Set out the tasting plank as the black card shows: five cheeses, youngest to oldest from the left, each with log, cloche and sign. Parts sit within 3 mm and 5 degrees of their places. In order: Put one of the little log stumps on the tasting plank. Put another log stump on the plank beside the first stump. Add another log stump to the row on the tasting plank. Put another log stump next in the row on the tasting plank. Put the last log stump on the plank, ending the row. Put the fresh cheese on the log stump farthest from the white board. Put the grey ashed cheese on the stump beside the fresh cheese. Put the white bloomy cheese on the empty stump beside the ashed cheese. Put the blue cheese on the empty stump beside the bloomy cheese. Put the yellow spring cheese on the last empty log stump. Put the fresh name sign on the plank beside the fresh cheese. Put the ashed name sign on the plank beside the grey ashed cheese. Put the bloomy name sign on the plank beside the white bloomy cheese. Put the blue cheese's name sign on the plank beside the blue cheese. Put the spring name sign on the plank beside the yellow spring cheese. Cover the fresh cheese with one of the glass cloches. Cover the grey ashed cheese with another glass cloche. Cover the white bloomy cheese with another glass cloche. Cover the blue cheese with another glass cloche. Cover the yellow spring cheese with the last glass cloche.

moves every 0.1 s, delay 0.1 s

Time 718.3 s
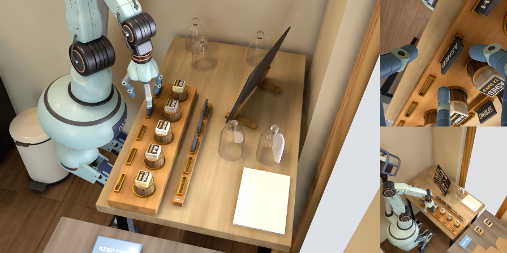C546 R465728502500600499597500476070t500457646i537522647m463521647e414626561

R517490493501500500500t500512500i489494500m510494500
R529491489t500512500i489493500m510494500
R540494485t500512500i489493500m511494500
R549495481t500502500i497498499m502499500
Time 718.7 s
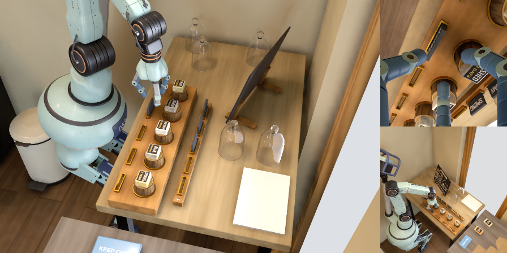C546 R477724498500600500597500476043t500471647i525514647m474515647e421624552

R553497478t500505499i492496497m507496498
R553500479t500501500i498499500m501499500
R549503481t500505499i495497499m505497499
R541509484t500503501i499499501m502499501
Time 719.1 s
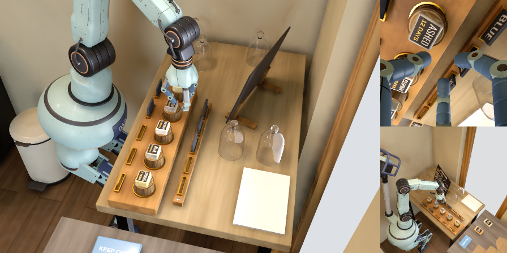C546 R500724488499600500597501476033t500475646i520512646m478512646e438626537

R530514488t500502499i498498499m503498499
R520517492t500501501i501500501m501500501
R511518496
R504511499
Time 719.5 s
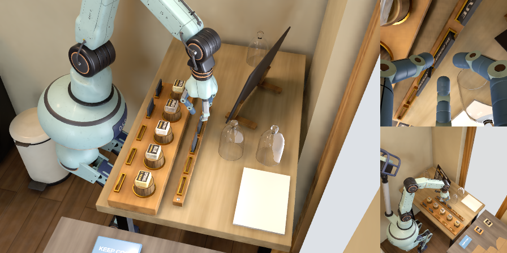C546 R509730485499600500597501476029t500477646i519511646m480511646e446629531

hold
R500500500
hold
R500501499
R500506499
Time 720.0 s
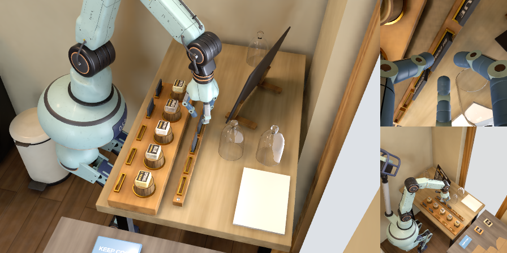C546 R510732485500600500597500476029t500478647i520511647m480512647e447630530

R500513500
R500516500
R500517500
R500514500
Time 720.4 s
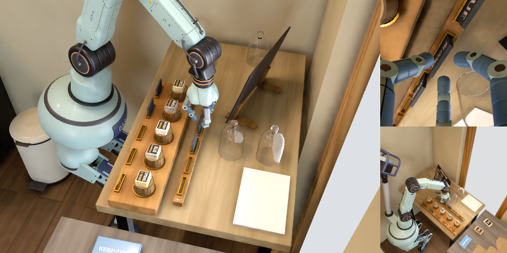C546 R510737484500600500597500476029t500478647i520511647m480512647e449630529

R500509500
hold
hold
hold
